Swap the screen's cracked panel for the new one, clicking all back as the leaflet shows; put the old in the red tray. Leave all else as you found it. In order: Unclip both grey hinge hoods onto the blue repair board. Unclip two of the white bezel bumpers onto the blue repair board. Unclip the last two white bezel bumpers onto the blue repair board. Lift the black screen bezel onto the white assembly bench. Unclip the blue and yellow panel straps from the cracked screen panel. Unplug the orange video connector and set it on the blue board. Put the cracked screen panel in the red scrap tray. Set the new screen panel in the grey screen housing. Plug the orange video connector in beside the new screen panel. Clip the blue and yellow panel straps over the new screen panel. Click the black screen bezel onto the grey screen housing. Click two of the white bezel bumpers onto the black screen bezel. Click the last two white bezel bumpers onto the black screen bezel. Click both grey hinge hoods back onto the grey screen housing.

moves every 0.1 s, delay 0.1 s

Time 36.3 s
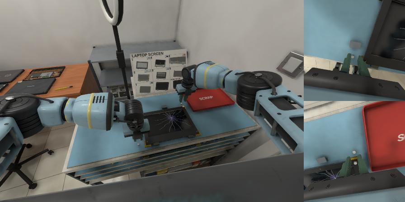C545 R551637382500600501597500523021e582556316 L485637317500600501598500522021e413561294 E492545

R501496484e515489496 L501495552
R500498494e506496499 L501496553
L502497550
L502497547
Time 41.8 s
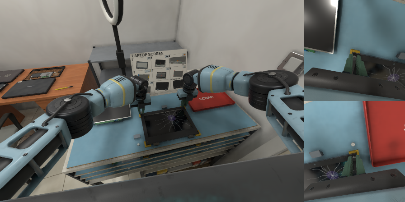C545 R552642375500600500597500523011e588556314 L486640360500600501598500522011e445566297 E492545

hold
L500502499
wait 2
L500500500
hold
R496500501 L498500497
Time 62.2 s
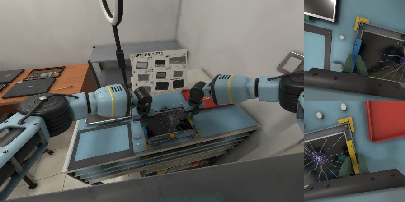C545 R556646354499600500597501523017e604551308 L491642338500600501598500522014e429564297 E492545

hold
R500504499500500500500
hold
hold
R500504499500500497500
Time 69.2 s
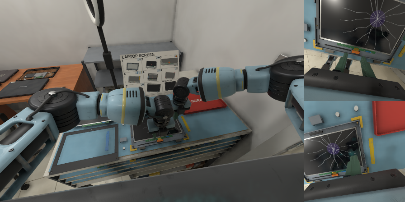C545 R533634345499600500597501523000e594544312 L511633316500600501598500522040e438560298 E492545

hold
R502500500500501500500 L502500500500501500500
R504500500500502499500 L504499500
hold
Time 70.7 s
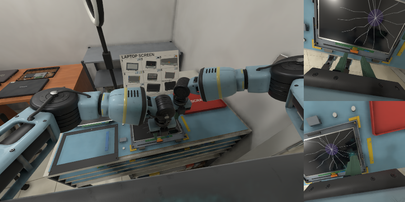C545 R534634345500600500598500522000e594544312 L512633316500600501598500521040e439560298 E492545

R501519500501500500500 L500515500499501500500
R501523499 L499521500
R500519500 L499521501
R500516500 L500516500
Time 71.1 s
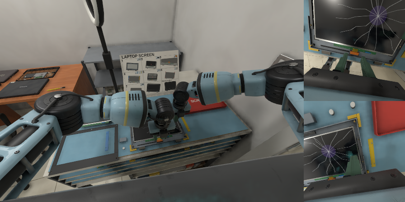C545 R534641345500600500598500522000e593548313 L512639316500600499598500520040e439563298 E492545

R500512500 L500511500500500501500
R501506500 L500506500
L500503500
hold
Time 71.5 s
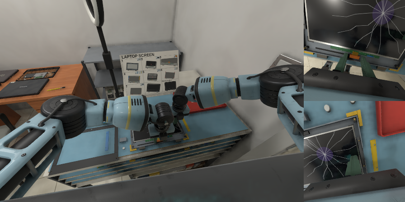C545 R534646345500600500598500522000e592551313 L512644316499600499598501520040e441566297 E492545

hold
L500500501500500500460
hold
hold
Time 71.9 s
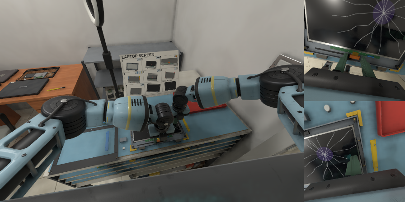C545 R534646345500600500598500522000e593551313 L512644317499600499598501520037e441567297 E492545

hold
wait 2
R500505501
R500507501 L500499500
R501508501 L500497500
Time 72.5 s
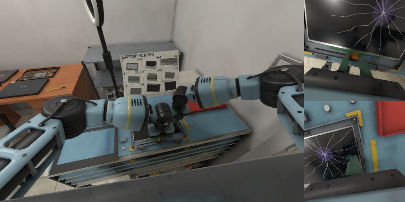C545 R534646345500600500598500522000e592551313 L512644317500600500598501520029e441567298 E492545

L500495500
L500494500
L500492501
L500494502
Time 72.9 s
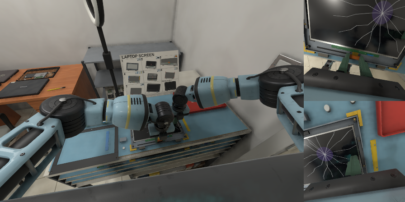C545 R534646345500600500598500522000e592551314 L512642317500600500598501520029e440566298 E492545

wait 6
L500500502
hold
hold
hold
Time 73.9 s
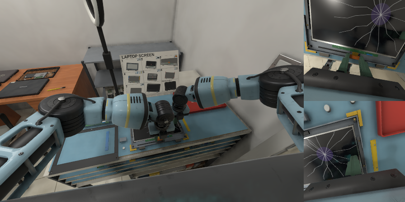C545 R534646345500600500598500522000e592551314 L512641317499600500598501520029e440565298 E492545

R501499500 L495494503
R501488500e503489499 L487490505
R500471501e506480497 L472492509
R499460499e509477496 L458497510
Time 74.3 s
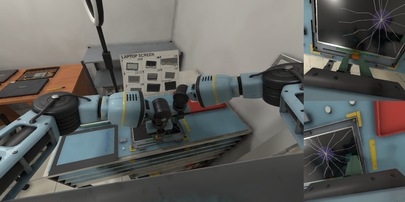C546 R534642345500600500598500522000e593549313 L508638318499600500598501520029e437563298 E492545

R499466498e508481496 L451501511
R500477499e505488497 L450502512
R500487501e503493498 L450500514
Re500498499 L451501513
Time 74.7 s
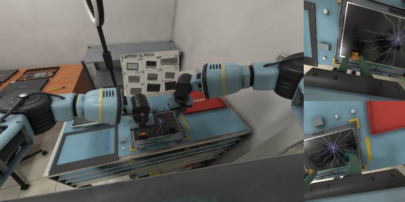C545 R534628345500600501598500521000e596541311 L487638323500600500598500520029e420561296 E492545

L450502513
L453501513
L465511508
R501501500500500501500 L479519505
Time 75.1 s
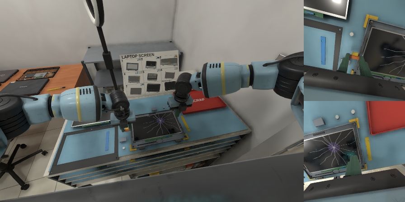C545 R534629345500600500598500522000e596541312 L466639329500600500598500520029e405559291 E492545

L491518502
L498512501
L500507500
hold
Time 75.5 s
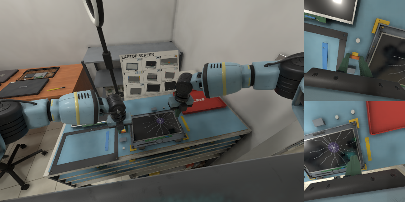C545 R534628345499600501598500522000e597541311 L462645330499600500598501520029e403563290 E492545

hold
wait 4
R499500501
hold
hold
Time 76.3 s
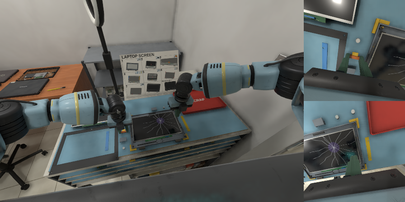C545 R534629345499600501598500522000e596541312 L462645330500600500598500520029e403563290 E492545

hold
R496502493500500500530 L500502499500500500510
R491504485
R485506475
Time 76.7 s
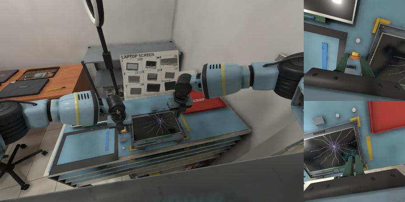C545 R533629343499600500598501522015e596541311 L462646330500600500598500520039e403563289 E492545

R481508467 L500498501
R480510463e488500505 L500490500
R480510463 L498480501
R483507471 L488474505
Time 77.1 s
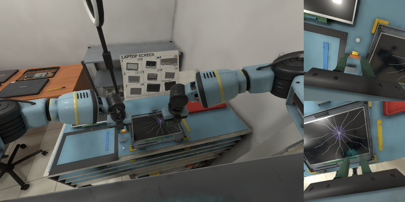C545 R525632328499600501598500522030e593542313 L462643330500600500598500520039e402562289 E492545

R489504481 L476474510500500500491
R495503490 L464482515
R498502496 L456491518499500500500
L454495518
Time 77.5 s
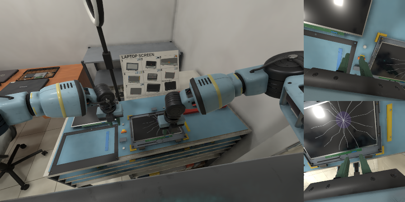C545 R521634321499600501598501522030e589543314 L450633335500600500598500520030e396556287 E492545

L456495518
L465496515500499500500
L476498510
L487500505
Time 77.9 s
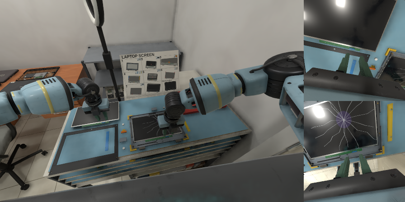C545 R521634321499600500598501522030e589543314 L433631342500600500598500521030e390555282 E492545

hold
hold
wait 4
L500500499
hold
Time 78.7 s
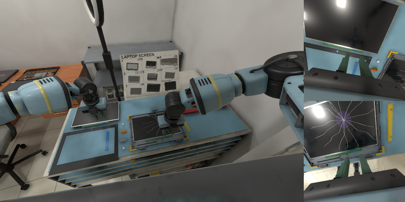C545 R521634321499600500598501522030e589543314 L431632343500600500598500521030e389555282 E492545

hold
hold
R500510500500500499500 L501508499
R500519500 L501516499
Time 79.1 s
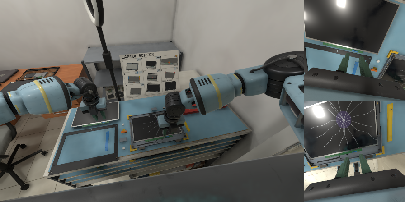C545 R521634321499600501598501522030e589543314 L431632343500600500598500521030e388555282 E492545

R500523500 L501521498
R500522501 L500520499501501499500
R500518500500500500500 L500517499
R500512499e495505501 L500512499500500500500e503502502
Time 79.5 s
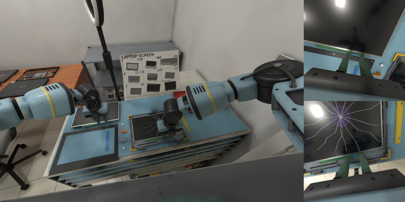C545 R521644321500600500598500522030e587549315 L431640342501600500598499520030e389559282 E492545

R500506500 L500506500
hold
L500502500
hold
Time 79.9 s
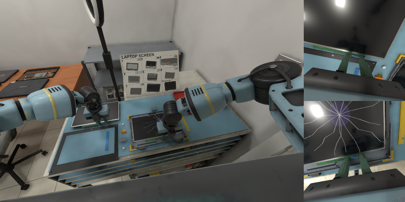C545 R521646321500600500598500522030e586550315 L431643342500600500598500520030e390560282 E492545

R501503500500500499470 L500500501500500500470
hold
hold
R501503500
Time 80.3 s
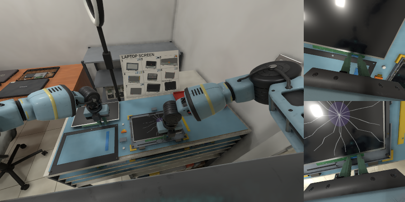C545 R521646321500600500598500522019e586550315 L431643342500600500598500520020e390560283 E492545

hold
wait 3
R500493501497500499500 L500492501498500500500
R499482502494500499500 L500482502495500499500
R498467506491500498500 L500469505491500498500
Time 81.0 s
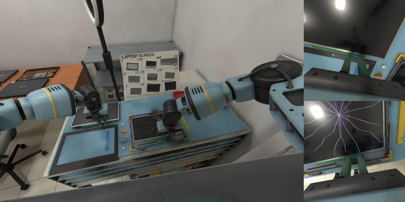C545 R521644321501600497598499522020e586549315 L431641341501600497598500520019e390560282 E492545

R497456508489500498500 L500461506489500498500
R497451507490500499500e499477499 L500457504491500498500
R497452505494500499500 L500459500493501499500
R498462503 L500467497
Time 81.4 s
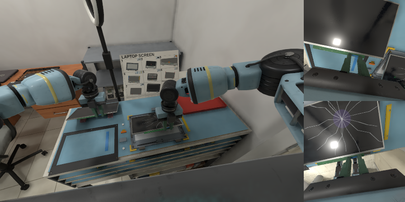C545 R520625324505598482598499522020e586542315 L431624343504598483598499520020e394554285 E492545

R499473501 L501477496
R500487500500500501500 L500490497
R500496500 L500497499
L500500500
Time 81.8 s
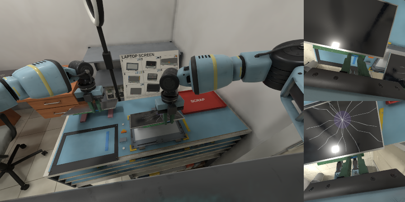C545 R520616325505598481598499522020e587536314 L431616342504598481598500520019e393549285 E492545

hold
hold
hold
hold
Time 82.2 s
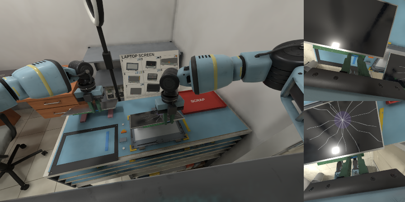C545 R520616325505598481598499522019e587536314 L431616342504598481598500520019e393549285 E492545

R507500507501500501500 L509500498
R515501515 L520500496
R526502524502500501500 L532500494501500501500
R533502531502500501500e517501494 L539500493
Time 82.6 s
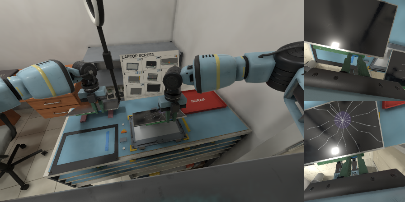C545 R524616329504598482597500522019e589536313 L437616341504598481598500520019e394549286 E492545

R536502535502501501500e516501494 L542500493
R536502536503501501500e515504494 L542500492
R536503535e513506495 L542501492
R536502535503500501500e510505496 L542500492
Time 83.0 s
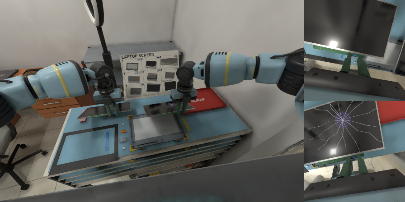C545 R539618345503599484598500522019e597538311 L455616338504598481598500520019e401550290 E492545

R536503534e508506497 L542501492
R537502534503500501500e506506498 L542499492
R539502532e505507499 L542500492
R541501530502500501500e504506499 L542500492
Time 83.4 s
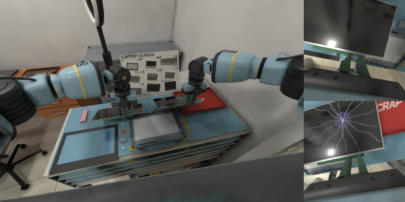C545 R555619360502599487598501522019e600541310 L474617334504598481598500520019e412550295 E492545

R542501527e504507499 L542500492
R543501524e503507499 L542499492
R545502521502500500500e503507500 L542501491501500500500
R546500520e501507500 L542500492
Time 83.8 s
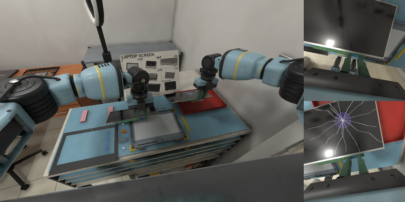C545 R574620371501599487598501522019e601544309 L492617330504598481598500520019e425551298 E492545

R546500518e497509503 L542500492
R543502516e492511506 L542500491
R532506512 L541500491
R520507508 L539501493
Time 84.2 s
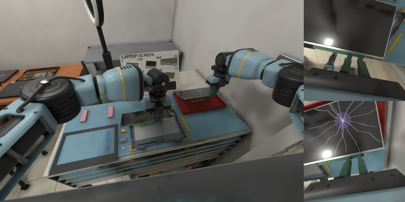C545 R593621379502599488598501522019e599548310 L511617327504598481598500520019e440552299 E492545

R508506503 L528507495
R502502501 L517511496
L507508498
hold
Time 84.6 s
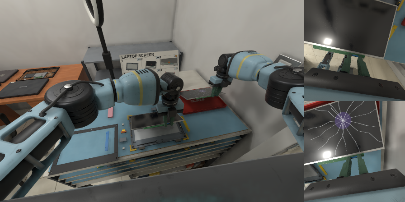C545 R597623380502599488598501522019e597551311 L522620325504598481598500520019e452554298 E492545

hold
hold
hold
R496505500500501501500 L499506501
R493511499 L498512502
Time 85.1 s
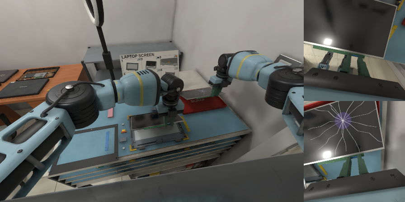C545 R597623380502599488598501522019e597551311 L522621325504598482598500520019e452555298 E492545

R494513499 L499513501
R498511499 L499510500501500501500
R500514497501500501500 L500510498505500502500
R501520495502500501500 L501512496509500502500
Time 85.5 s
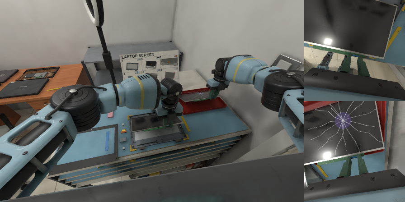C545 R595629379502599488598501521020e596554311 L521626325504599483598500520019e453558298 E492545

R502526493 L501518494511500503500
R502530493 L501523493512500503500
R501526496 L501528494508500502500
R500519498 L500528495
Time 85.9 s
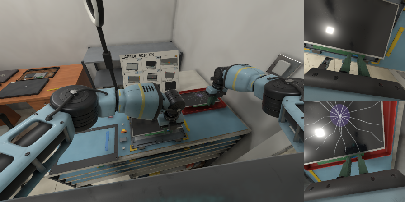C545 R596641377500599490598502521020e598559310 L522635322500600500598500520019e452558298 E492545

R500513500 L500522498
R500509500 L500515500
R500505500 L499511501
L499508501
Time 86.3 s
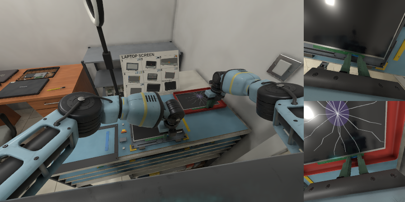C545 R596646377501599490598502521020e596563310 L522644321500600500598500520020e453563297 E492545

L499505501
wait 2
L499501502
R500501500500500499510 L499501502500500500510
hold
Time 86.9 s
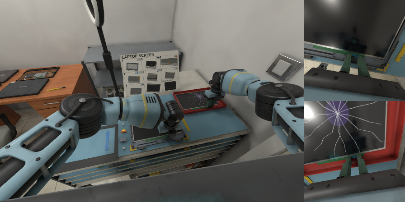C545 R596646377501599490598502521019e596564311 L522645321500600500598500520019e454564297 E492545

hold
hold
hold
hold
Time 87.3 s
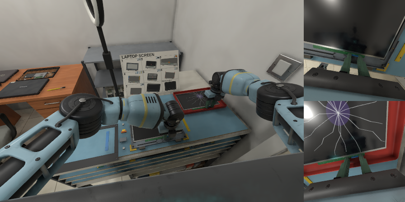C545 R596646377501599490598501521029e596563310 L522645321500600501598500520019e454564297 E492545

hold
L500500500
R500499500 L500498500
R500491500 L500490500
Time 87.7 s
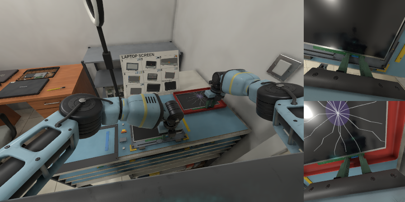C545 R596646377501599490598501521029e596563310 L522645321500600501598500520029e453564297 E492545

R499481500e507484500 L498480500e495484504
R490471499e511476498 L483476502
R480469498501500501500e513475497 L467479505499500500511
R465480498502500501500e507481497 L455488507
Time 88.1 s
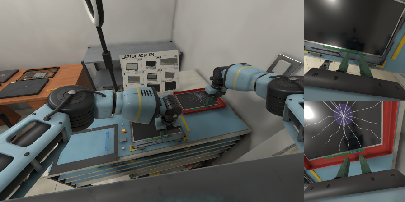C545 R592637376501600490598501521029e599557310 L517637322500600501598500520029e449558298 E492545

R454493497503500500500 L449496507
R449499497504500500500 L447499508
R450500496504500501500 L448499508
R450500493504500501500e490493505 L448498508
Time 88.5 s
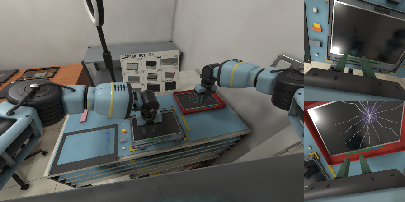C545 R573633375501600496598500521029e600551310 L495635325500600500598500520040e430554298 E492545

R452500489503500501500e489492505 L448498507
R454499482 L448499507
R459500477501500500500 L450499507
R468501480 L460499506
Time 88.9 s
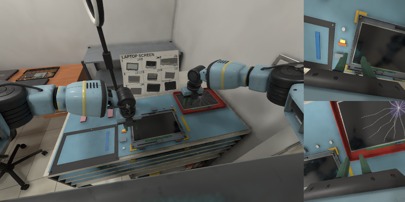C545 R553633368500600499598500521029e596548312 L473634328500600500598500520040e411552294 E492545

R478500485 L472499504500500501500
R490500492 L486500502
L496500501
hold
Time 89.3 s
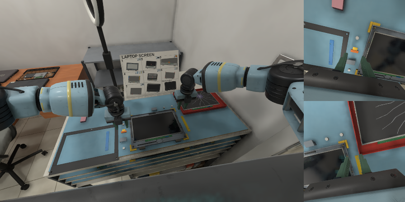C545 R545633363500600500598500521029e595547312 L462634330500600500598500520040e402551290 E492545

R500500500
hold
hold
hold
L500507500
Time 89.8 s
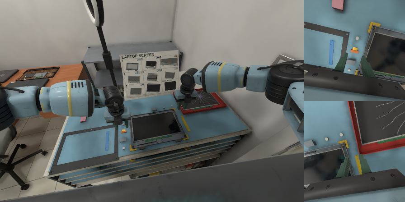C545 R545633363500600500598500521029e595547312 L462634330499600500598501520040e402551290 E492545

L500515500
L500521500
L500522500
L500518500
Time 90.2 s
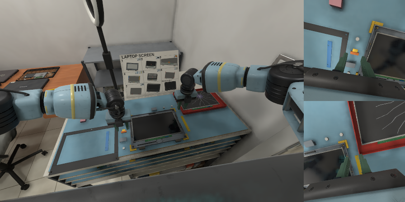C545 R545633363500600500598500521029e595547312 L462639330499600500598501520040e403555291 E492545

L500512499
L500506500
L500503500
hold
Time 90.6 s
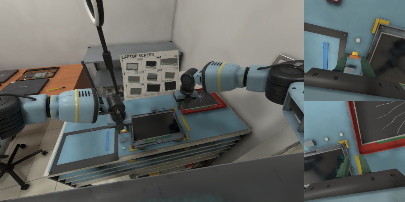C545 R545633363500600500598500521029e595547312 L462645330500600500598500520040e404558291 E492545

hold
L500500500500500499460
hold
hold
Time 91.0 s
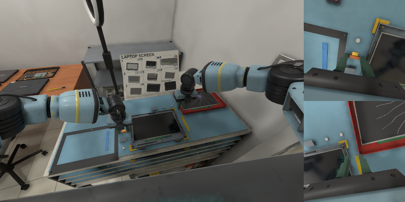C545 R545633363500600500598500521029e595547312 L462645330500600500598500520031e404558291 E492545

hold
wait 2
L501490500e500490502
L505481498e501485503
L523481494e511490506
